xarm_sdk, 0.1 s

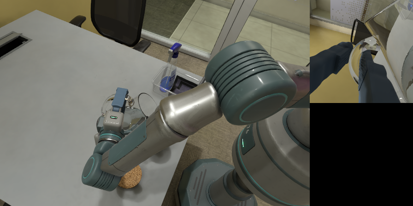R 627 150 232, 30 -95 0, 3 1 -100, 17. Camera 433 509 726, 14 -61 -78, -91 -38 13
arm.set_servo_cartesian([627.1, 149.8, 231.8, -90.0, 1.6, -162.6])
arm.set_gripper_position(156)

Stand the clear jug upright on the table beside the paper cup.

arm.set_servo_cartesian([636.0, 143.0, 235.7, -90.4, -4.3, -158.6])
arm.set_gripper_position(0)
